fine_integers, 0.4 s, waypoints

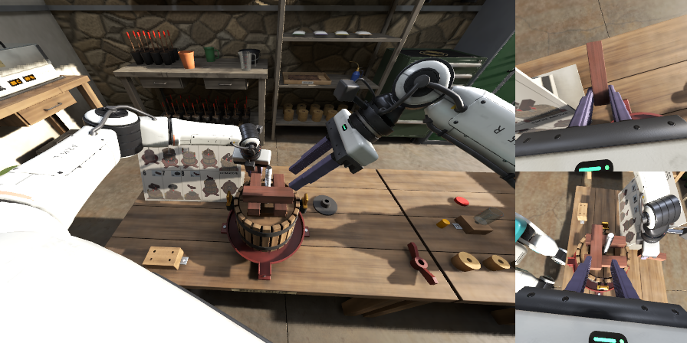R 445 71 320, -16 55 -82, 96 29 0, 43. L 611 260 100, 34 9 -94, 25 -97 0, 31. Base. Camera 144 35 618, 65 30 -70, 42 -91 0
44517,7126,31960,-15551,-20994,-4897,4316,61079,26012,9960,-30258,-3840,-5510,3114,0,0,0

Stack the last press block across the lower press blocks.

50663,1892,28270,-18680,-18774,-5872,5313,58307,24643,16690,-31043,568,-5565,2137,-3,-1,0
